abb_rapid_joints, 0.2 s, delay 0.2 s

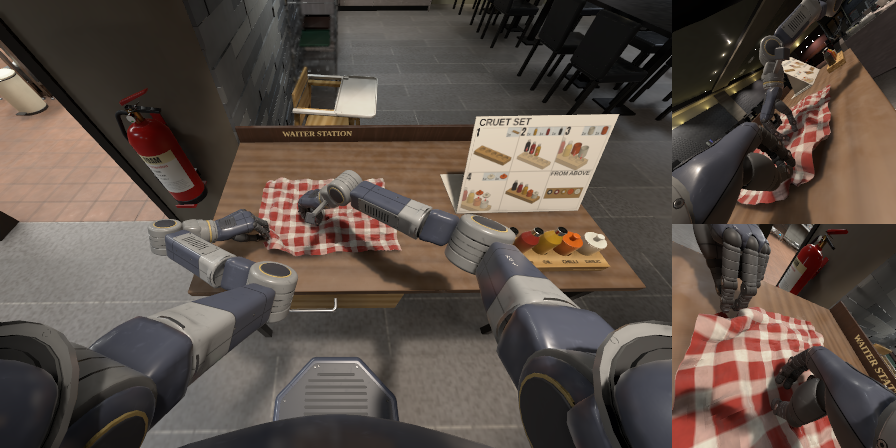R joints 7 60 -81 57 61 -44 -3, 572 77 822, 0 0 -100, 62 79 0, 20, tips 15 29 125, 24 64 126, 6 64 125, -10 40 66, -21 39 60. L joints -18 43 87 77 15 -114 -111, 492 215 847, 23 -41 -88, -43 77 -47, 0, tips 15 -44 124, 24 -51 125, 6 -52 125, -10 -41 60, -21 -40 55. Torso joints 601. Base. Head 0 54. Camera 107 1 1452, 58 0 -81, 0 -100 0
T_ROB_R: MoveAbsJ [7.3,59.7,-80.7,57.5,61.1,-44.1,-2.7], vmax, fine, tool0;
T_ROB_R: g_MoveTo 20.0;
T_ROB_R: Set_thumb [14.9,29.2,124.5];
T_ROB_R: Set_index [23.8,64.0,125.6];
T_ROB_R: Set_middle [6.1,64.2,125.1];
T_ROB_R: Set_ring [-9.9,40.1,66.0];
T_ROB_R: Set_little [-21.5,39.2,59.9];
T_ROB_L: MoveAbsJ [-18.4,43.4,86.8,77.0,14.5,-113.9,-111.4], vmax, fine, tool0;
T_ROB_L: g_MoveTo 0.0;
T_ROB_L: Set_thumb [14.8,-43.6,123.9];
T_ROB_L: Set_index [24.0,-51.2,125.3];
T_ROB_L: Set_middle [6.2,-52.3,125.2];
T_ROB_L: Set_ring [-9.7,-40.8,60.1];
T_ROB_L: Set_little [-21.4,-40.5,54.7];
Set_torso [601.0];
Set_base [0.0,0.0,0.0];
Set_head [0.0,54.4];

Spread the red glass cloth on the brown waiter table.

T_ROB_R: MoveAbsJ [7.1,59.3,-80.7,57.0,61.1,-43.7,-3.1], vmax, fine, tool0;
T_ROB_R: g_MoveTo 19.7;
T_ROB_R: Set_thumb [14.7,29.3,125.1];
T_ROB_R: Set_index [24.0,63.8,125.8];
T_ROB_R: Set_middle [6.0,63.9,125.4];
T_ROB_R: Set_ring [-10.0,40.1,66.7];
T_ROB_R: Set_little [-21.3,39.3,60.0];
T_ROB_L: MoveAbsJ [-17.9,41.5,87.5,72.4,16.1,-110.7,-113.8], vmax, fine, tool0;
T_ROB_L: Set_thumb [15.8,-48.6,122.9];
T_ROB_L: Set_index [22.9,-48.7,125.0];
T_ROB_L: Set_middle [6.1,-50.9,124.7];
T_ROB_L: Set_ring [-9.8,-41.0,59.9];
T_ROB_L: Set_little [-21.1,-40.5,54.8];
Set_base [0.1,0.1,0.0];
